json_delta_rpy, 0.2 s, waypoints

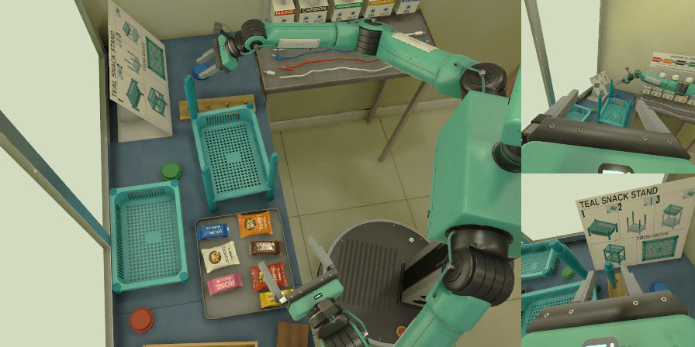R 868 -289 257, 73 31 -61, 39 -92 1, 48. L 476 313 501, 68 -73 -7, -73 -67 -8, 110. Base. Camera 498 582 1433, 8 -42 -90, -97 -24 3

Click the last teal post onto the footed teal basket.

{"right": {"position": {"x": 26.8, "y": 16.8, "z": -80.0}}, "left": {"position": {"x": 0.0, "y": 0.4, "z": 0.3}, "rotation": {"roll": 0.0, "pitch": -0.1, "yaw": 0.0}}, "base": {"forward": -0.8, "left": 0.3, "turn_left": 0.0}}
